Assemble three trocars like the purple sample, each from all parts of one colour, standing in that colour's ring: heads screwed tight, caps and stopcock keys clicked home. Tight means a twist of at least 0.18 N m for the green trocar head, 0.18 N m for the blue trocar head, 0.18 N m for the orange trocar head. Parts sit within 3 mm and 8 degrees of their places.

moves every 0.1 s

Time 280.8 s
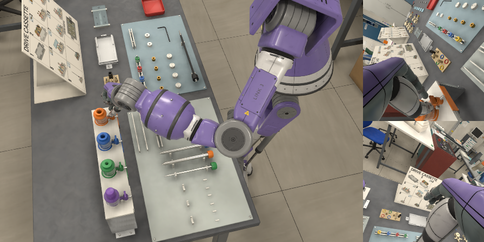C556 R486667487500600500401500511096t515488623i521606624m504606625r487607622e511630559 L446745429459591491521500402000t515466625i516444626m506457574r490460566e535706379

Lt500495500i501506500
Lt500494499
L498500500502500493500t500494499
L496499500504499481500t500495500i500501500
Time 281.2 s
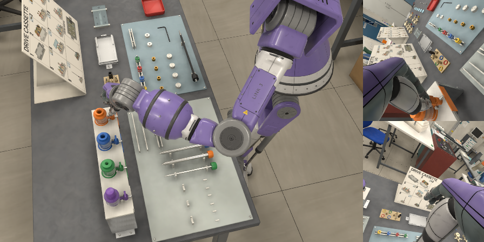C556 R486667487500600500401500511096t515488623i521606624m504606625r487607622e511630559 L446745429462592491521500402000t515461625i517449626m506457574r490460566e534706379

L494499500506498473500t500496499i500504499r500500499
L494499500507498471500t500495498i500506498m501500498r500500497
L496502501505499478500m501500497
L498505501503500489500m500500497r500500497
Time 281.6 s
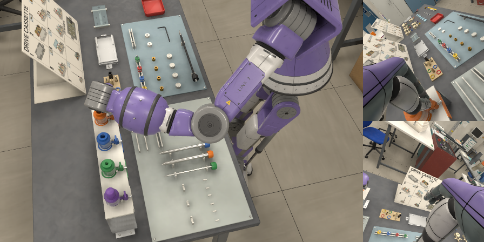C556 R486667487500600500401500511096t515488623i521606624m504606625r487607622e511630559 L445746429499600500523500403000t515461624i517450625m507457572r490460563e520702387

L500509501m500500497r500499498
L501512500t501493498i501506498r500499498
L501513500m500500497r500499498
hold
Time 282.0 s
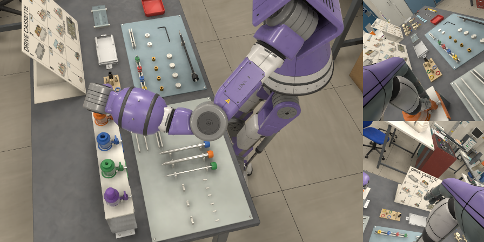C556 R486667487500600500401500511096t515488623i521606624m504606625r487607622e511630559 L445746429499600501523501403000t515461624i517450625m506457568r490459560e519702389

L501512500499500499500i501505498m500499498
Lt501494498r500500499
Lt501495499i501503499
L501512500m500500502r500500501
Lm500500503r500501502
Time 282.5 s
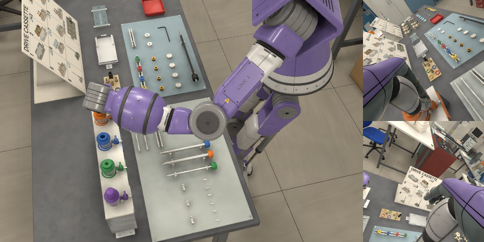C556 R486667487500600500401500511096t515488623i521606624m504606625r487607622e511630559 L445746429500600500523500403000t515461624i518451625m506456567r490459560e518702389

Li500502499r500501503
Lm500500502
L501506500m500500502r500500502
L501494500i500502500
